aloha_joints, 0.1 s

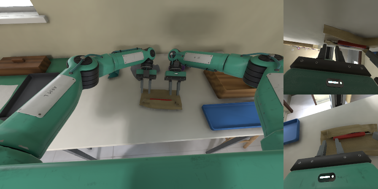R joints 82 32 -104 73 -53 107 -132, 527 -207 41, -80 10 -60, 12 99 0, 30. L joints 80 -6 -105 42 130 -113 45, 546 -47 44, -80 9 -60, -11 -99 0, 30. Torso joints 569. Head -3 53. Camera 131 -5 572, 60 -3 -80, -5 -100 0
[1.403, -0.103, -1.841, 0.739, 2.273, -1.973, 0.780, 0.27, 1.423, 0.556, -1.808, 1.269, -0.918, 1.871, -2.306, 0.27, 0.569, -0.050, 0.923]

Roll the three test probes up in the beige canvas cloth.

[1.452, -0.071, -1.831, 0.818, 2.228, -1.893, 0.798, 0.31, 1.462, 0.579, -1.797, 1.318, -0.978, 1.818, -2.291, 0.31, 0.569, -0.049, 0.923]
